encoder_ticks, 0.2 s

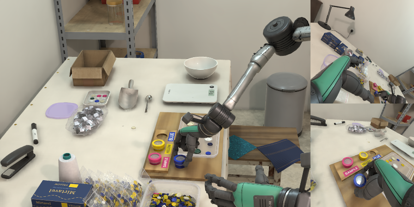R joints 69 54 -101 95 -155 67 -39, 532 -309 41, 32 16 -93, 42 -91 -2, 34, tips 15 13 125, 15 80 126, 7 43 74, -10 40 66, -21 38 59. L joints -13 15 7 129 67 -47 40, 436 117 274, 22 -96 -19, -97 -23 3, 96, tips 15 12 123, 21 -106 124, 4 -106 125, -13 -107 122, -28 -104 102. Torso joints 303. Camera 596 999 912, 1 -89 -46, -100 1 -4
2834,2666,897,3133,286,2807,1604,34,15,13,125,15,80,126,7,43,74,-10,40,66,-21,38,59,1905,2217,2123,3520,2815,1510,2498,96,15,12,123,21,-106,124,4,-106,125,-13,-107,122,-28,-104,102,303

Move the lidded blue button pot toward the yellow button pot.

2833,2665,897,3133,286,2809,1606,29,15,17,125,15,76,126,7,43,74,-10,41,65,-20,39,58,1905,2217,2123,3520,2815,1510,2498,96,15,12,123,21,-106,124,4,-106,125,-13,-107,122,-28,-104,102,303
